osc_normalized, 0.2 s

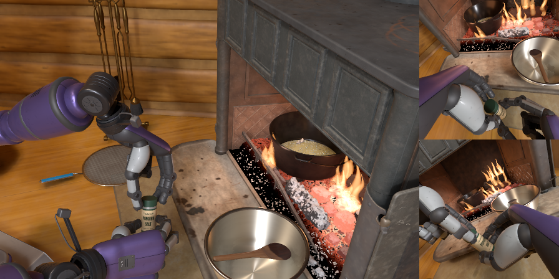R 556 445 241, -40 79 -46, 90 44 -3, 34, tips 26 51 217, 42 111 220, 11 111 220, -17 74 98, -39 73 89. L 540 484 306, 15 -39 -91, -21 -91 35, 57, tips 26 -41 217, 41 -123 219, 11 -125 219, -17 -72 107, -38 -70 96. Camera 1059 -185 1065, -37 75 -56, 90 44 0

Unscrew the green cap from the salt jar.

[0.000, 0.000, 0.000, 0.000, 0.000, 0.000, 0.77, 0.000, 0.000, 0.000, 0.000, 0.000, 0.000, 0.000, 0.000, 0.000, 0.000, 0.000, 0.000, 0.000, 0.000, 0.000, 0.000, 0.000, 0.000, 0.000, 0.000, 0.000, 0.32, 0.000, 0.000, 0.000, 0.000, 0.000, 0.000, 0.000, 0.007, -0.004, 0.000, 0.010, 0.025, 0.007, 0.018, 0.047]
